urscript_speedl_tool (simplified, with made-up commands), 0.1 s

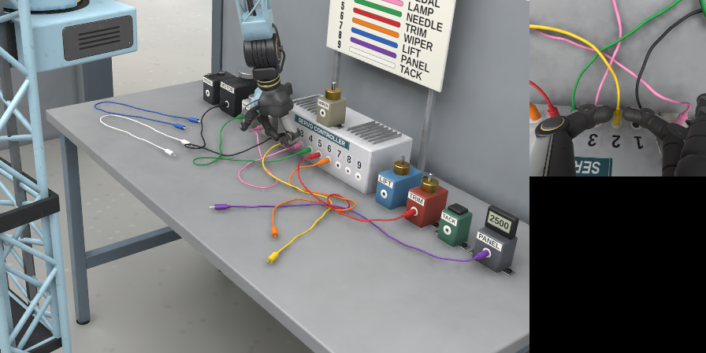R 80 820 1841, 22 96 17, -62 0 79, 14, tips 0 -20 158, 30 125 157, 0 17 160, -30 124 157. Camera 866, 2 45 89, 100 -4 0

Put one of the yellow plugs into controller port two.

speedl(in_tool([-0.002, -0.003, 0.019, 0.00, 0.00, 0.00]), a=5)
rq_move(232)
set_thumb([0.000, 0.000, 0.000])
set_index([0.000, 0.000, 0.000])
set_middle([0.000, 0.000, 0.000])
set_ring([0.000, 0.000, 0.000])
